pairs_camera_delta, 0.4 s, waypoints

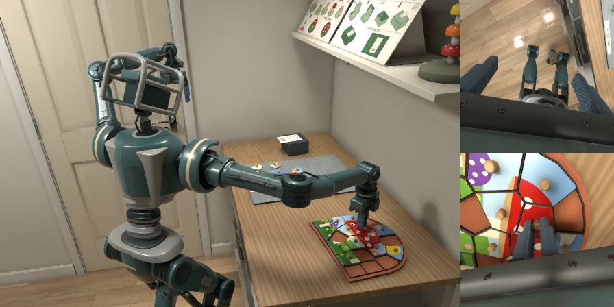R 468 248 1235, 8 90 43, 75 -34 57, 11. L -239 -246 1553, 8 89 44, 85 17 -49, 110. Base. Camera 834, -7 -89 -44

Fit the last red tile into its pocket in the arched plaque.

R: grip=+14 | L: position x=+0 y=+0 z=+0 | base forward=+0 left=+0 turn_left=+0.1
